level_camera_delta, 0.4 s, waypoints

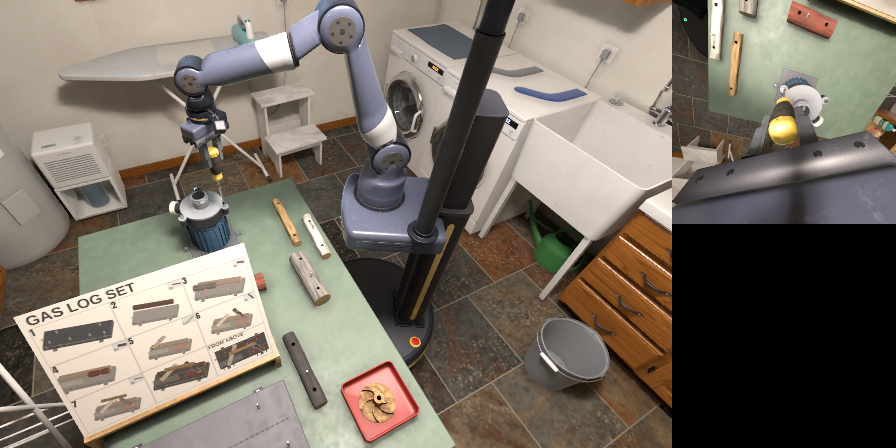R -299 597 768, 0 100 -1, -51 -1 -86, 31. Base. Camera 1724, 3 74 68, 100 -5 0

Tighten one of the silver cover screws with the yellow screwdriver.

R498503499501611499491 B500500500
